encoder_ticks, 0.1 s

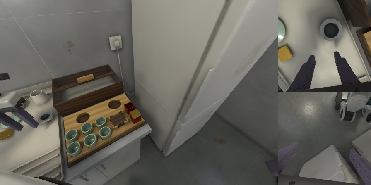R joints 6 109 19 135 121 -93 48, 270 -320 1000, 0 0 -100, 0 100 0, 128. L joints 79 111 -83 116 -88 85 32, 259 530 862, 0 0 -100, 45 -89 1, 48. Torso joints 300. Base. Camera 150 19 1273, 70 17 -69, 23 -97 0
2116,3293,2261,3586,3426,994,2597,128,2950,3313,1101,3370,1049,3016,2408,48,300,0,0,2048

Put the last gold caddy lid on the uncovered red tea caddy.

2113,3289,2257,3591,3419,997,2600,128,2986,3345,1050,3291,1036,3008,2393,48,303,0,0,2048
